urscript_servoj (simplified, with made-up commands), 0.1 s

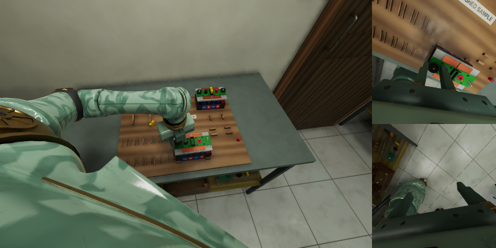R joints 8 42 12 115 152 165 114, 355 -434 145, 0 0 -100, 0 -100 0, 110. L joints 39 50 -57 128 96 -121 161, 335 214 103, 1 0 -100, 82 -57 1, 29. Torso joints 363. Base. Head 32 55. Camera 118 39 608, 49 31 -82, 54 -84 0
right: servoj([0.1329, 0.7281, 0.2151, 2.0077, 2.6518, 2.8747, 1.9894])
right: rq_move(0)
left: servoj([0.6815, 0.8726, -0.9957, 2.2319, 1.6743, -2.1107, 2.8174])
left: rq_move(189)
set_torso([0.363])
set_base([0.000, 0.000, 0.0000])
set_head([0.5664, 0.9570])

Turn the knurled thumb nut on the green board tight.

left: servoj([0.6815, 0.8716, -0.9958, 2.2298, 1.6738, -2.1105, 2.8169])
left: rq_move(255)
set_base([0.000, 0.000, -0.0005])
